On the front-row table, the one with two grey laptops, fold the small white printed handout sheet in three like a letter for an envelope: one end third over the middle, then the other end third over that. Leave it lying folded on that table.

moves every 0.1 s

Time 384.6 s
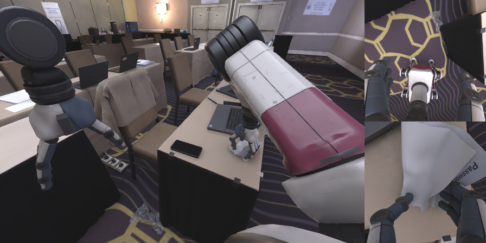C533 R570624380501600503576501435053t500467645i523536647m500537647r477533646e527512339 L447562310500600500580500560126t500576645i523426647m500426647r477426647e405497243

R504504499500498500500t500494500i500509499m500513499r500512500
R504504498t500495500i500508500m500510500
R503504498500499500500t500495500i500506500m500508500r500509501
Rt500496500m500504500r500507501
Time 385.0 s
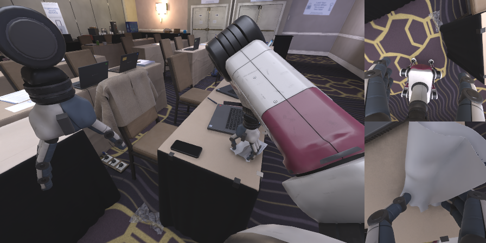C533 R570625379501600502577501436064t500463645i523542646m500544646r477539646e528512339 L447562310500600500580500560126t500576645i523426647m500426647r477426647e405497242

Rt500503500i500500501m500501500r500500501
Rt500508499i500496500m500496500r500497500
Rt500511499i500494500m500494500r500495500
Rr500495500
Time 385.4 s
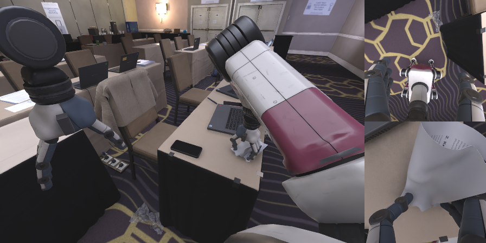C533 R571625379501600502577500437058t500467644i523540646m500542646r477537646e528512339 L447562310500600500580500560126t500576645i523426647m500426647r477426647e405497243

Rt500507499i500495500m500495500r500495500
Rt500503500r500496501
Ri500497500
Rt500500501r500496501
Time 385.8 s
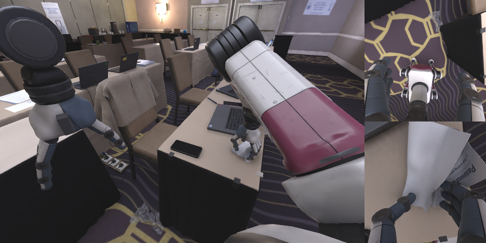C533 R571625379502600502577500437050t500472644i523536646m500539646r477536646e528512339 L447562310500600500580500560126t500576645i523426647m500426647r477426647e405497243

hold
Rt500499500
Rt500499500
hold
Rt500499500
hold
Rt500498500
Rt500496500i500500501r500498500
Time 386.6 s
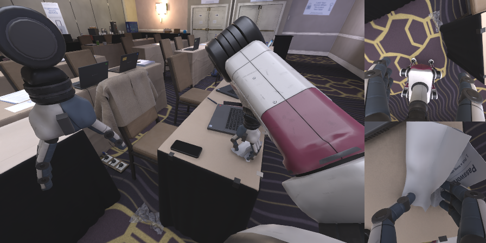C533 R571625379501600501577500437050t500471644i523536646m500539646r477536646e528512339 L447562310500600500580500560126t500576645i523426647m500426647r477426647e405497243

R499504501t500492500i500501500m500499500r500500501
R500504501502501500500t500488500i500504500m500501500r500504500
R500504500t500490501i500503500m500500501r500503501
R501504500501501501500t500488501i500507500m500503500r500507501
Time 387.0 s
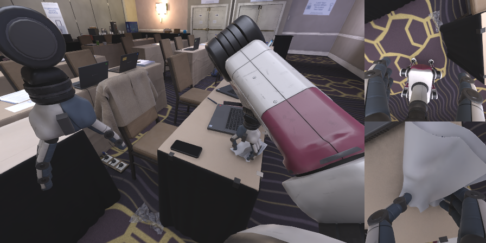C533 R571625379502600502577500436058t500464644i523537646m500539646r477536646e528511339 L447562310500600500580500560126t500576645i523426647m500426647r477426647e405497243

R501504499500501501500t500491500r500507501
R501504499t500490500i500509500m500506500r500510501
R502504498501501500500t500495500i500509500m500507500r500512501
R502504498501502500500t500498500i500509500m500508500r500514501
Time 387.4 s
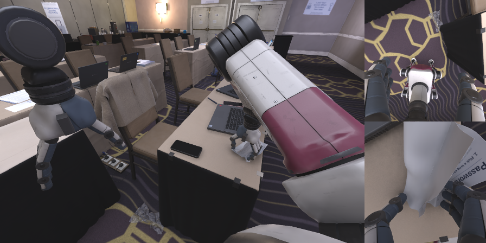C533 R571625379502600503576501435072t500453645i523543646m500542646r477537646e528511339 L447562310500600500580500560126t500576645i523426647m500426647r477426647e405497242

R502504498t500501500i500507500r500515501
Rm500505501r500515501
Rm500503501r500515501
Ri500500501r500515501
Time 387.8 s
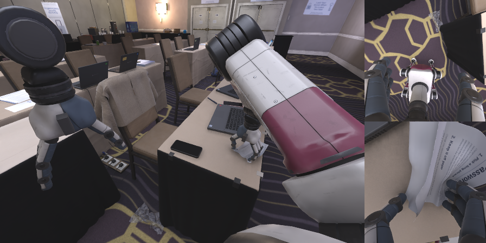C533 R571625378502600503575501434077t500453645i523549646m500547647r477542646e528511339 L447562310500600500580500560126t500576645i523426647m500426647r477426647e405497242

Ri500497500m500501500r500514501
Rt500501500i500499500m500501500r500505501
Rt500505500i500498500m500498500r500498501
Rt500508500i500497500m500496500r500495500
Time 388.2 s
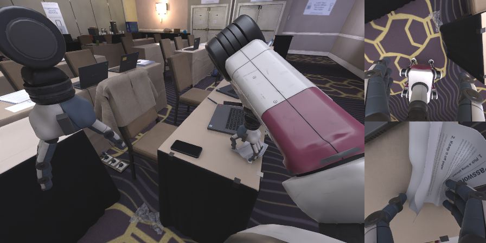C533 R572625378502600502575500434076t500454645i523548647m500548647r477543646e528511339 L447562310500600500580500560126t500576645i523426647m500426647r477426647e405497243

Rt500510500i500496500m500495500r500494500
Rt500506500i500496500
Rt500505500i500496500m500496500r500495501
Ri500496500m500496500r500494501
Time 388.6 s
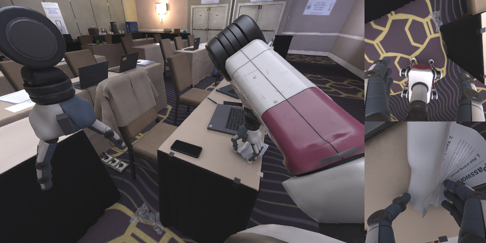C533 R572625378502600502575500434066t500462645i523544647m500545647r477540646e528511339 L447562310500600500580500560126t500576645i523426647m500426647r477426647e405497243

Rt500501500
Rm500496500
hold
hold
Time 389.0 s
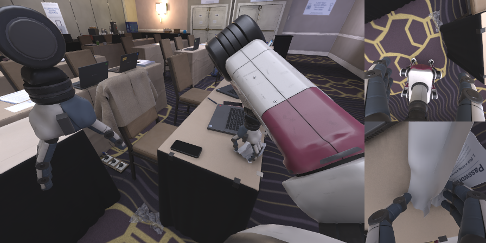C533 R572625378502600502575500434063t500463645i523541647m500543647r477539646e528511339 L447562310500600500580500560126t500576645i523426647m500426647r477426647e405497243

R499498502500500502500t500499500
R499492502499500503500
R501486501500500503500t500497500i500501500m500501500r500501500
R502484499501501502500t500496500i500501500m500500499r500504500
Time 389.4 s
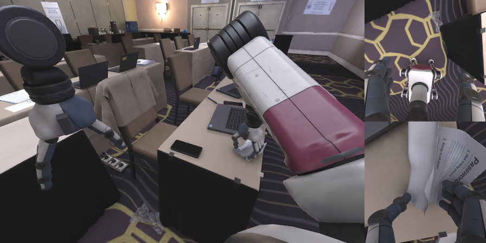C533 R572621378499600501575502434061t500462645i523541647m500541647r477535647e529509338 L447561310500600500580500560126t500576645i523426647m500426647r477426647e405497242

R503485497501502502500t500488500i500508500m500508500r500513500
R502487497501502502500t500495500i500501500m500501500r500506500
R503489498t500489500i500508500m500508500r500511500
R504490497500502500500t500495500i500502500m500502500r500504500
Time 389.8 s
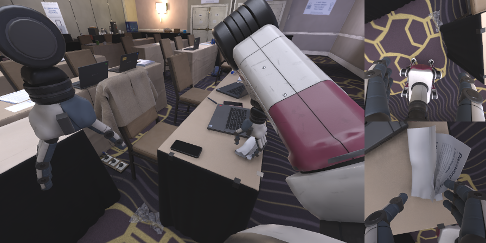C533 R573616377497600503574505433073t500455645i523545647m500545647r477544647e530504336 L447562310500600500580500560126t500576645i523426647m500426647r477426647e405497242

R504491497t500490500i500508500m500508500r500509500
R504493498499502500500t500496500i500503500m500503500r500503500
R504494498499502499500t500492500i500508500m500508500r500508500
R504495497499502499500i500505500m500505500
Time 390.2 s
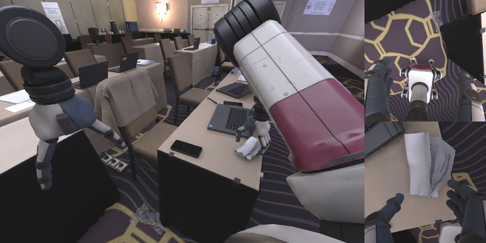C533 R575612376497600502572504430087t500447645i523552647m500551647r477551647e530503335 L447562310500600500580500560126t500576645i523426647m500426647r477426647e405497242

R502497498
R501499499
hold
hold
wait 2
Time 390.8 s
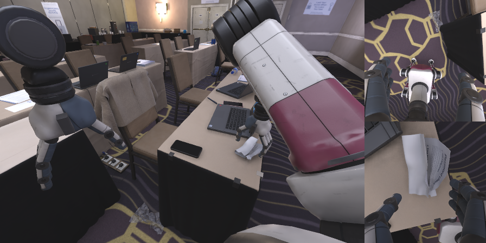C533 R575611375498600502571503430095t500443645i523555647m500555647r477556647e529502335 L447562310500600500580500560126t500576645i523426647m500426647r477426647e405497242

R504504498501502501500
R508508496502504502500
R511509495503504503500
R510509495503504503500t500501500i500499500m500499500r500498500
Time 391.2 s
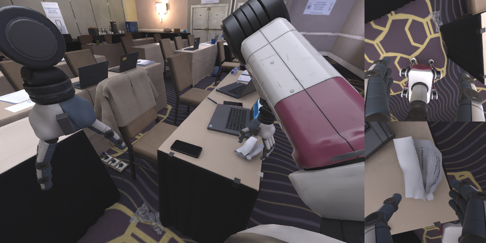C533 R579614374495600505567507426095t500443645i523555647m500555647r477556647e534502336 L447562310500600500580500560126t500576645i523426647m500426647r477426647e405497242

R509510496503504502500t500505500r500499500
R507511497502503501500t500501500r500498500
R505511498500502500500t500503500r500501500
R504512498498502499500t500501500i500498500m500498500r500498500
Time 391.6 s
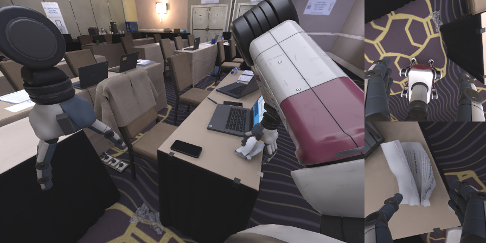C533 R581619373494600507564509424092t500445645i523555647m500555647r477555647e539503337 L447562310500600500580500560126t500576645i523426647m500426647r477426647e405497242

R501513500497501497500i500499500m500499500r500500499
R499514502496500496500t500505500i500497500m500497500r500498500
R498511503496500497500t500501500i500501500m500501500r500501500
R498508502497500497500t500502500i500498500m500498500r500499500
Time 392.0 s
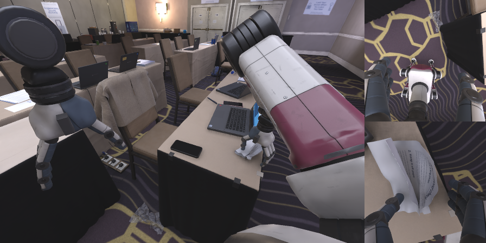C533 R581623373498600502564503423088t500448645i523553647m500553647r477554647e536509340 L447562310500600500580500560126t500576645i523426647m500426647r477426647e405497242

R498504502498500498500i500497500m500497500r500497500
R498502502498500498500t500502500i500496500m500495500r500496500
R498501503t500503500i500496500m500495500r500495500
R498501503499500499500i500495500m500495500r500495500
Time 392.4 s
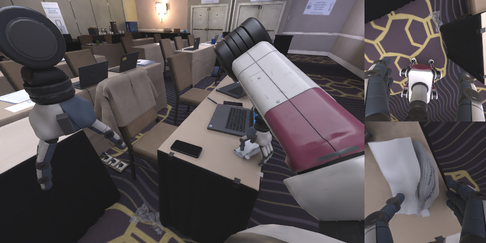C533 R580625374501600499564499423081t500450645i523549647m500548647r477550647e533512340 L447562310500600500580500560126t500576645i523426647m500426647r477426647e405497242

R498501503m500495500r500495500
R498501502t500505500i500495500m500495500r500495500
R498501502t500507500i500495500m500495500r500495500
R498501502499500500500t500505500i500495500m500495500r500495500
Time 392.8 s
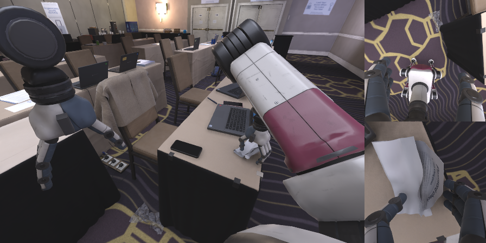C533 R579625375501600499564499423071t500454645i523544647m500543647r477544647e532513340 L447562310500600500580500560126t500576645i523426647m500426647r477426647e405497242

R498501502t500507500i500495500m500495500r500495500
R498501502t500505500i500495500m500495500r500495500
R498501502i500495500m500495500r500495500
R498501502t500505500i500495500m500495500r500495500
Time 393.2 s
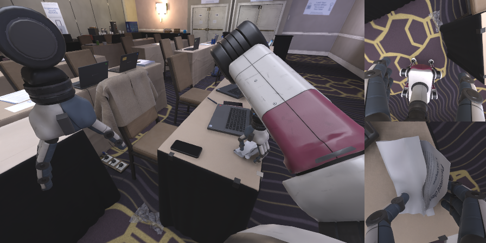C533 R579625376501600499564498423061t500459645i523538647m500537647r477539647e531514340 L447562310500600500580500560126t500576645i523426647m500426647r477426647e405497242

R498501502499500499500t500505500i500495500m500495500r500495500
R498501502t500505500i500495500m500495500r500495500
R498501502t500505500i500495500m500496500r500495500
R498501502499500499500t500505500i500495500m500495500r500495500
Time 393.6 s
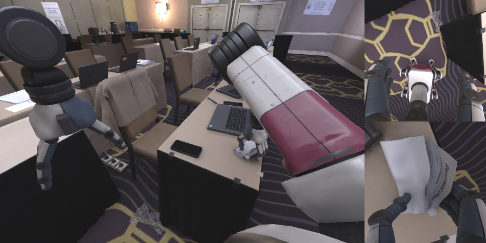C533 R578624377502600498564497423052t500463645i523533647m500532647r477533647e530514340 L447562310500600500580500560126t500576645i523426647m500426647r477426647e405497242

R498501502t500505500i500495500m500496500r500495500
R498501502498500498500t500505500i500495500m500495500r500495500
R498501503496500497500t500505500i500495500m500496500r500495500
R497500503494500495500t500505500i500495500m500495500r500495500
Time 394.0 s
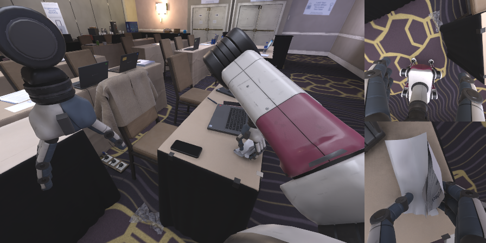C533 R577624378505600494563493423042t500468645i523528647m500527647r477528647e527517340 L447562310500600500580500560126t500576645i523426647m500426647r477426647e405497242

R497500504490500492500t500505500r500496500
R497499504487500490500t500505500
R497499503485500488500t500502500
R498500502485500488500t500503499i500497499m500498499r500498499
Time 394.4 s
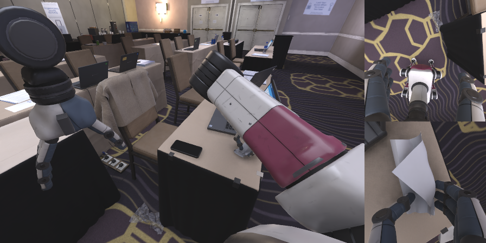C533 R576623380519596477561471426036t500471645i523525647m500524647r477525647e520527340 L447562310500600500580500560126t500576645i523426647m500426647r477426647e405497242

R499501501490500491500t500506499i500495499m500496499r500496499
Rt500508498i500495499m500495499r500495499
Ri500496499
R501501499499500500500t500506499i500496499m500496499r500496499
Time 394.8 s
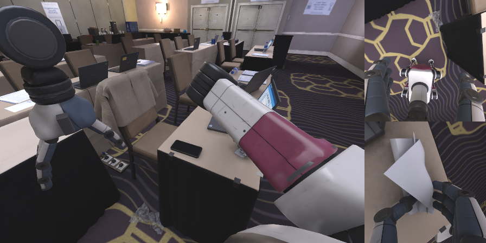C533 R576623379524593472559463428025t500478643i523520646m500520646r477520646e518532341 L447562310500600500580500560126t500576645i523426647m500426647r477426647e405497242

Rt500502500m500497500r500498500
Rt500500501i500499500m500498500
Rt500498502i500500501
hold
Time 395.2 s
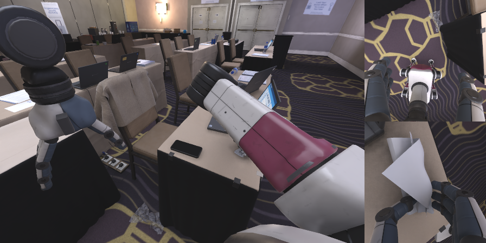C533 R576623379524593471559463428023t500478644i523519646m500518646r477519646e518533341 L447562310500600500580500560126t500576645i523426647m500426647r477426647e405497242

Rt500498501
Ri500499500
R500501500m500500501r500500501
hold
R500501501498500499500
R498500502493500494500m500499500r500499500
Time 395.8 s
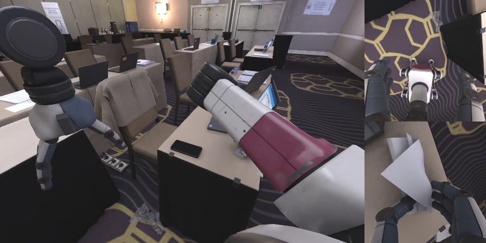C533 R576623379524592470559462429023t500478644i523519646m500519647r477519647e518533341 L447562310500600500580500560126t500576645i523426647m500426647r477426647e405497242

R497499504488500490500
R496499505486500489500i500501500m500501500r500501500
R496500505487500490500t500499501i500502500m500502500
R496500505491500492500r500502500
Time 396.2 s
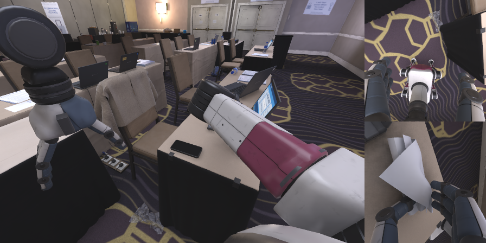C533 R575622381537581455552442437024t500478644i523519646m500519647r477519647e519544342 L447562310500600500580500560126t500576645i523426647m500426647r477426647e405497242

R496501504i500501500m500499500r500499500
R496501504500500500500t500502500i500498500m500497500r500497500
R496500504505500504500t500504499i500496499m500495499r500495499
R497500504510500508500t500507498i500494499m500494499r500495499
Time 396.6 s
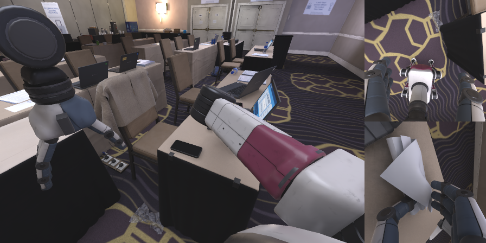C533 R573622383538581454551441438020t500480644i523519646m500518647r477518647e520546342 L447562310500600500580500560126t500576645i523426647m500426647r477426647e405497242

R497499503513500511500i500495499r500495498
R498500503515500512500t500505499m500496499r500496499
R498501503515500512500t500497502i500502501m500502500r500502501
R498502503515500512500r500504501e505468498
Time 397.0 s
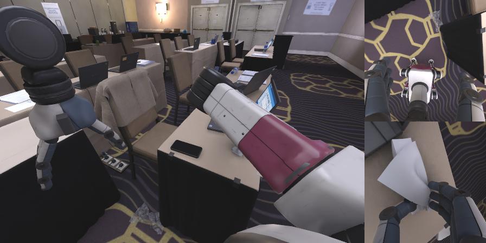C533 R572622384523593472559464428013t500485643i523515646m500516646r477514645e518534341 L447562310500600500580500560126t500576645i523426647m500426647r477426647e405497243

R498503503515500512500t500494502i500504501m500504500r500507502
R499504503515499513500i500503500m500502500
R499505502513499511500i500502500m500501500r500505501
R499504501508500506500r500503501
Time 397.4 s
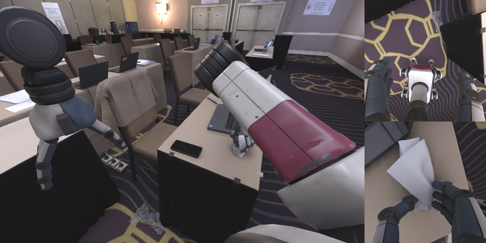C533 R571623385506599492564490423024t500480645i523523647m500522647r477520647e523521341 L447562310500600500580500560126t500576645i523426647m500426647r477426647e405497243

Ri500496499m500498500
Ri500495499m500497500
Ri500494499r500499500
Ri500494499m500497500
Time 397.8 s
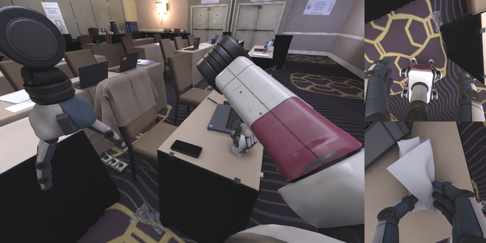C533 R571624385505600495563493423023t500480645i523521647m500521647r477522647e524520340 L447562310500600500580500560126t500576645i523426647m500426647r477426647e405497242

Ri500495499m500497499r500498499
Rr500498499
hold
Rm500501500
R501501501503500503500
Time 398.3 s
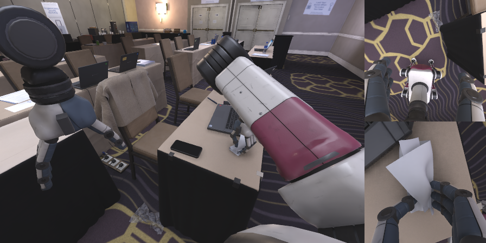C533 R571624385505600495563493423021t500480645i523518646m500518646r477520646e524520340 L447562310500600500580500560126t500576645i523426647m500426647r477426647e405497242

R501500501509500508500
R501499500513500511500t500498500i500500499m500502500r500501500
R501499499514500512500i500501500
R501500499513500511500t500496500i500504500m500503500r500503500
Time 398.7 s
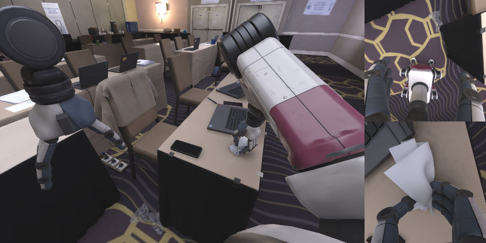C533 R571623386489599513563517424025t500478645i523519646m500520646r477520646e535511340 L447562310500600500580500560126t500576645i523426647m500426647r477426647e405497242

R500499500512500509500t500497500i500504500
R499498501509500507500t500496500i500506500m500505500r500504500
R499498501507499506500t500497500i500505500
R499499502505500504500t500495500i500507500m500505500r500505500e523492497
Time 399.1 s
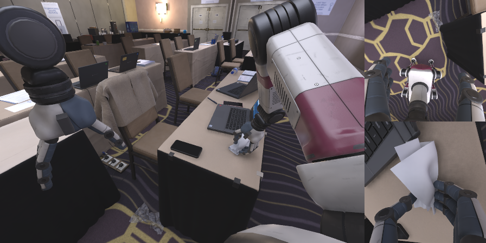C533 R570623386479595525560532427033t500475645i523525646m500525646r477524647e548504339 L447562310500600500580500560126t500576645i523426647m500426647r477426647e405497242

R499499502503501503500i500506500
R499499502502501502500t500495500i500507500m500505500r500505500
R499500502500502500500t500496500i500506500
R499500503499502499500t500495500i500503500m500505500r500505500
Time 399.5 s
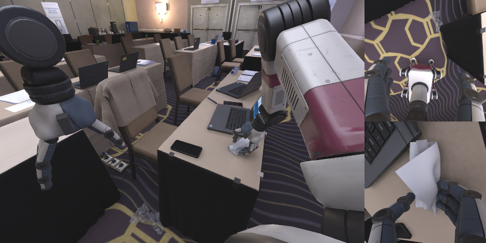C533 R570622387479594527558534426043t500470645i523532646m500530646r477529647e552502338 L447561310500600500580500560126t500576645i523426647m500426647r477426647e405497242

R498500504497503498500m500505500
R498500504496503497500t500495500i500502500m500507500r500505500
R498501504495504496500
R499501504493505495500m500502500
